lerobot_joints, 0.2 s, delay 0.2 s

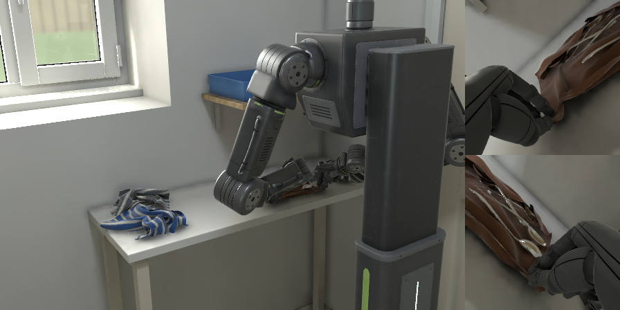R joints -23 30 -26 117 -31 -42 58, 377 -186 822, 33 0 -95, 95 0 33, 0, tips 13 37 105, 18 44 106, 3 40 107, -11 38 102, -24 40 92. L joints 9 23 -70 107 -38 -70 79, 381 14 821, 32 -3 -95, -95 3 -32, 0, tips 12 -40 101, 18 -47 105, 3 -43 103, -11 -41 102, -24 -43 92. Torso joints 823. Base. Camera -828 902 1420, 82 -50 -29, -53 -85 -3
{"right_j1.pos": -22.8, "right_j2.pos": 30.3, "right_j3.pos": -25.7, "right_j4.pos": 117.1, "right_j5.pos": -30.6, "right_j6.pos": -41.6, "right_j7.pos": 58.1, "right_grip.pos": 0, "right_thumb_x.pos": 13.0, "right_thumb_y.pos": 36.8, "right_thumb_z.pos": 104.7, "right_index_x.pos": 18.1, "right_index_y.pos": 43.9, "right_index_z.pos": 106.0, "right_middle_x.pos": 3.3, "right_middle_y.pos": 40.3, "right_middle_z.pos": 106.5, "right_ring_x.pos": -10.8, "right_ring_y.pos": 38.5, "right_ring_z.pos": 102.1, "right_little_x.pos": -23.5, "right_little_y.pos": 39.5, "right_little_z.pos": 91.6, "left_j1.pos": 9.0, "left_j2.pos": 22.9, "left_j3.pos": -69.6, "left_j4.pos": 106.7, "left_j5.pos": -37.6, "left_j6.pos": -70.2, "left_j7.pos": 79.4, "left_grip.pos": 0, "left_thumb_x.pos": 12.3, "left_thumb_y.pos": -39.6, "left_thumb_z.pos": 101.2, "left_index_x.pos": 18.2, "left_index_y.pos": -47.2, "left_index_z.pos": 105.4, "left_middle_x.pos": 3.2, "left_middle_y.pos": -42.7, "left_middle_z.pos": 102.8, "left_ring_x.pos": -10.8, "left_ring_y.pos": -41.3, "left_ring_z.pos": 102.1, "left_little_x.pos": -23.7, "left_little_y.pos": -43.0, "left_little_z.pos": 92.1, "t1.pos": 822.7, "forward.pos": 0.0, "left.pos": 0.0, "turn_left.pos": 0.0}

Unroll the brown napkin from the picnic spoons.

{"right_j1.pos": -17.7, "right_j2.pos": 34.7, "right_j3.pos": -29.2, "right_j4.pos": 119.1, "right_j5.pos": -17.0, "right_j6.pos": -51.3, "right_j7.pos": 52.8, "right_grip.pos": 0, "right_thumb_x.pos": 18.3, "right_thumb_y.pos": 73.3, "right_thumb_z.pos": 80.5, "right_index_x.pos": 14.9, "right_index_y.pos": 21.1, "right_index_z.pos": 94.0, "right_middle_x.pos": 4.7, "right_middle_y.pos": 28.2, "right_middle_z.pos": 99.2, "right_ring_x.pos": -10.8, "right_ring_y.pos": 39.3, "right_ring_z.pos": 102.0, "right_little_x.pos": -23.5, "right_little_y.pos": 40.3, "right_little_z.pos": 91.6, "left_j1.pos": 8.6, "left_j2.pos": 21.7, "left_j3.pos": -65.1, "left_j4.pos": 108.4, "left_j5.pos": -26.5, "left_j6.pos": -72.6, "left_j7.pos": 71.1, "left_grip.pos": 0, "left_thumb_x.pos": 14.9, "left_thumb_y.pos": -50.4, "left_thumb_z.pos": 96.2, "left_index_x.pos": 16.9, "left_index_y.pos": -35.1, "left_index_z.pos": 100.3, "left_middle_x.pos": 3.3, "left_middle_y.pos": -41.8, "left_middle_z.pos": 102.3, "left_ring_x.pos": -10.8, "left_ring_y.pos": -42.1, "left_ring_z.pos": 102.1, "left_little_x.pos": -23.6, "left_little_y.pos": -42.9, "left_little_z.pos": 92.1, "t1.pos": 822.4, "forward.pos": 0.0, "left.pos": 0.1, "turn_left.pos": 0.0}
